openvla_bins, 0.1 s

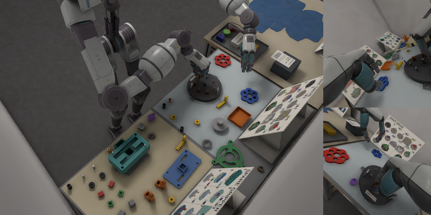R 201 -178 1732, 1 57 82, 87 40 -28, 0, tips 21 44 153, 24 73 155, 9 56 78. L 434 -213 1697, -4 88 47, 0 -47 88, 30, tips 21 -33 153, 30 -83 155, 6 -83 155. Base. Camera 2249, 3 -56 -83

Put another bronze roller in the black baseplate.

128 128 128 128 128 128 0 128 128 128 128 128 128 128 128 128 128 128 128 128 128 128 64 128 128 128 128 128 128 128 128 128 128 128 128
